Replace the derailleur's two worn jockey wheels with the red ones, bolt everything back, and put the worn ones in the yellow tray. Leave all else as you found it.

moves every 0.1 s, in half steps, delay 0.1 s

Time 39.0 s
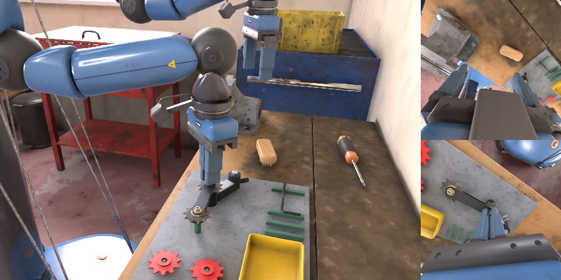C526 R501585379500600500452500588007e421531381 L527552444500600500526500403094e455516471

R500502500
R500502500500500500510
R498502501500500500506
hold
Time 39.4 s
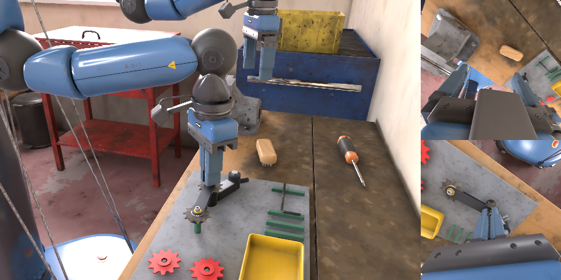C526 R501585379500600500452500588007e421531381 L527552444500600500526500403094e455516471

hold
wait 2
R499498498
R499490498
R501482497500508500500
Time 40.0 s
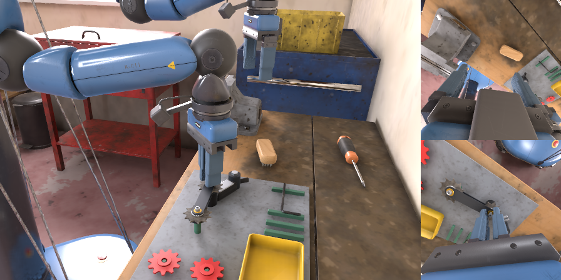C526 R501585379500600500453500588013e421531381 L527552444500600500526500403094e455516471

R499482491500542500500
R496488486500580500500
R493494481500604500500
R494498478500612500500
